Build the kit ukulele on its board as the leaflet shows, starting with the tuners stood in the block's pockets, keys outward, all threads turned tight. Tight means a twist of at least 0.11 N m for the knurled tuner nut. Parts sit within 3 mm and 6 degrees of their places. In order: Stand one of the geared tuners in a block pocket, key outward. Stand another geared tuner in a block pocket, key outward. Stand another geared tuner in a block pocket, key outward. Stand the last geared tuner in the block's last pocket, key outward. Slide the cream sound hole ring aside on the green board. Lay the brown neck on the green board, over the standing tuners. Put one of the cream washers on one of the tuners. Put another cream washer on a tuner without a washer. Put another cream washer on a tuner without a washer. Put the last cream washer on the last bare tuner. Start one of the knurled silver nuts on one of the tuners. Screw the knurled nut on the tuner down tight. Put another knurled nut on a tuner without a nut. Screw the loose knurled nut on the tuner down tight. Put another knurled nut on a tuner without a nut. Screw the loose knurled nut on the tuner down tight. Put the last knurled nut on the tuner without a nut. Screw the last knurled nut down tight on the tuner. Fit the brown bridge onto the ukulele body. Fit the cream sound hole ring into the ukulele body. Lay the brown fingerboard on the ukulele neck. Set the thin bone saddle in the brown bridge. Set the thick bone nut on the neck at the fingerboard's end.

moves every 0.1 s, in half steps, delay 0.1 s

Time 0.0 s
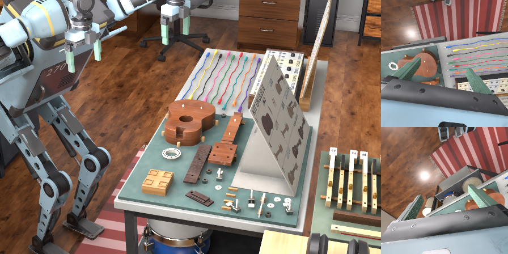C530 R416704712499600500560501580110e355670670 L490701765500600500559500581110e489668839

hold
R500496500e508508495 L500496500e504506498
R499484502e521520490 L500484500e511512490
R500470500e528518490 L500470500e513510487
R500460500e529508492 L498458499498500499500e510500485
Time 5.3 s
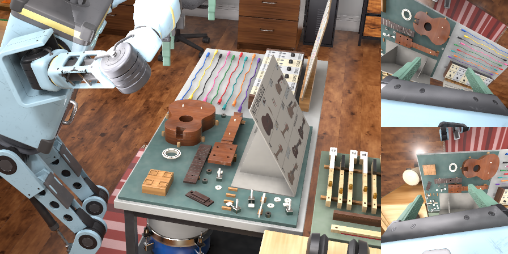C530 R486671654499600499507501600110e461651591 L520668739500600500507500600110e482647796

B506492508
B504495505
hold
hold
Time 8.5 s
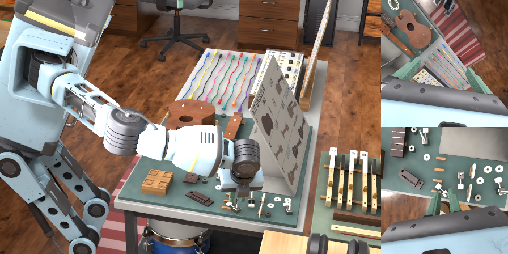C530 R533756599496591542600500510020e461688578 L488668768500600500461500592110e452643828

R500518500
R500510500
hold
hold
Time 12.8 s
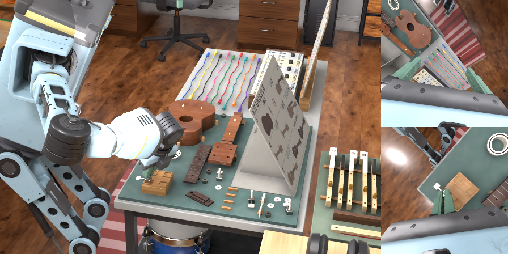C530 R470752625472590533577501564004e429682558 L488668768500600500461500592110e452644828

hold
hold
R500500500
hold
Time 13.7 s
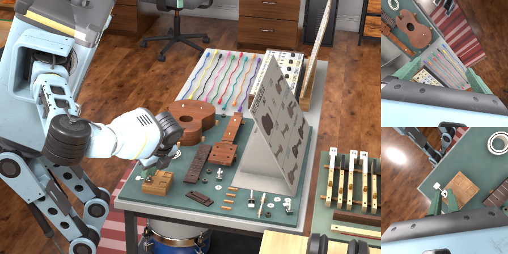C530 R470751624472591532577501564020e428682558 L488668768500600500461500592110e452644828

R576474482500548500500e511486502
R603492474500560500500
R615502470500564500500
R615508470501564498500
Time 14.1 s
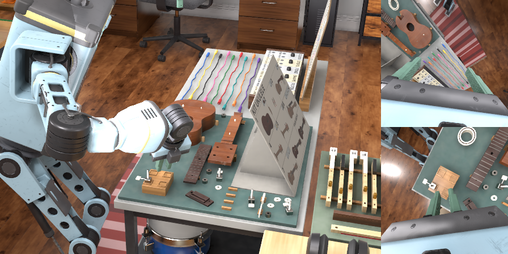C530 R484744621483591538592501538020e430679558 L488668768500600500461500592110e452644828

R615508470501564498500
R616508468500566500500
R617508466500566500500
R618510465498566499500e549502524
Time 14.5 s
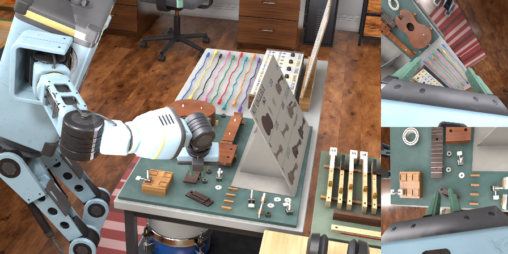C530 R509745615502591542600502491020e438681562 L488668768500600500461500592110e452644828

R618510465498566499500e553500529
R618508465499564497500e556502534
R617510464499564497500
R615510462498566499500
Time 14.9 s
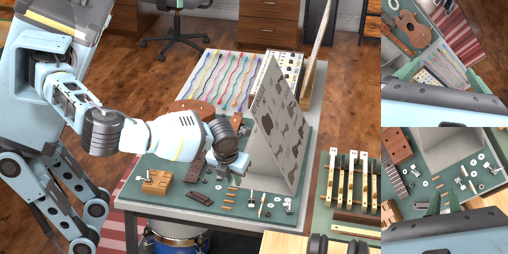C530 R535747607522591536584501445020e450682568 L488668768500600500461500592110e452643828

R612510463498566499500
R606508466498560499500
R597508468498554499500
R574508474498544499500
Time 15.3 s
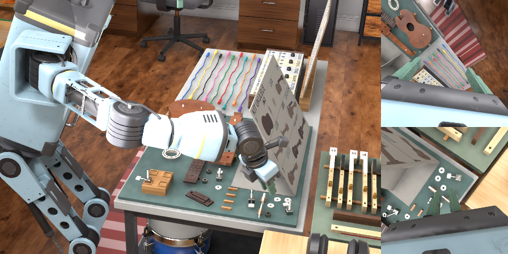C530 R559749600536591521549501413020e464684581 L488668768500600500461500592110e452643828

R550508482498530499500
R525504490498516499500
R508502498
hold
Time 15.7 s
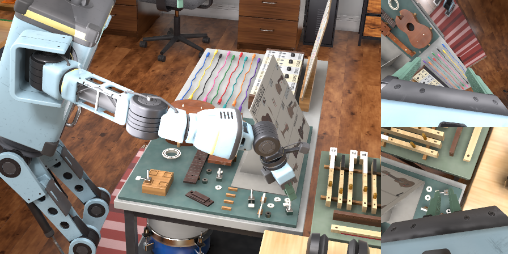C530 R571750596540591512527501404020e473685593 L488668768500600500461500592110e452643828

hold
hold
hold
R501514498
R501530498
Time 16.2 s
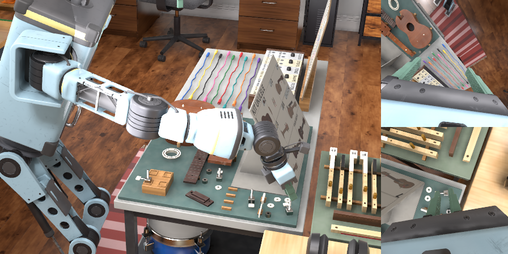C530 R571750596540591511527500404020e473685593 L488668768500600500461500592110e452643828

R500536500
R502532501
R500526500
R500518500
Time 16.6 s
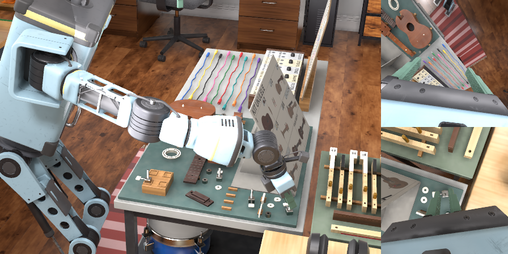C530 R571757596540591511527500404020e474689596 L488668768500600500461500592110e452643828

R500510500
hold
hold
R500500500500500500480
hold
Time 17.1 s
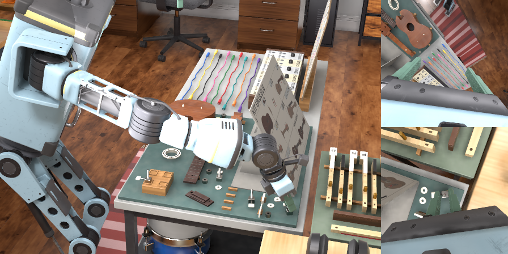C530 R571759596540591511527500404020e475691597 L488668768500600500461500592110e452643828

hold
hold
hold
hold
R497466501500496500500
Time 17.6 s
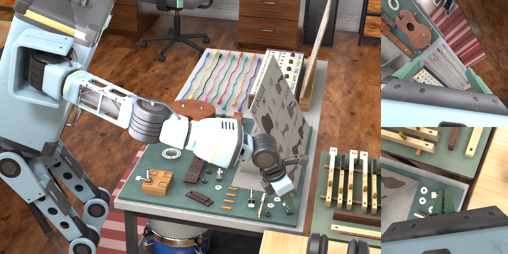C530 R571759596540591511527500404004e475691597 L488668768500600500461500592110e452643828

R493434503498490499500
R474428511498484499500
R450444525497476501500
R433456530498472499500e449464429
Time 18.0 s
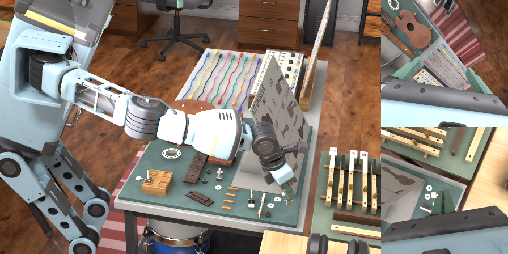C530 R569749597540591513534499406004e471685589 L488668768500600500461500592110e452643828

R416476538498470499500
R400494545497468501500
R392500549497464501500
R388502551497464501500
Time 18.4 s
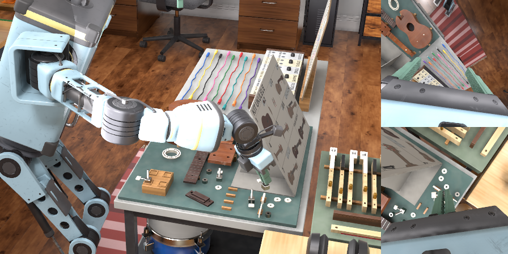C530 R551743604537591519553496415004e458679574 L488668768500600500461500592110e452644828

R388502551497464501500
R386502550497464501500
R385502552496462502500e443492470
R384502551496462502500e447492475
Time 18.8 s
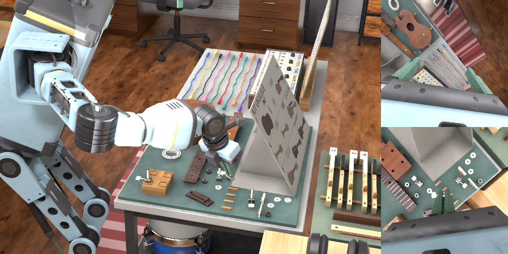C530 R527743615532591526574494433004e443678564 L488668768500600500461500592110e452644828

R386502550496464502500e449498479
R384504551496464502500e453500481
R384502551496462502500e456496483
R386504548496464502500
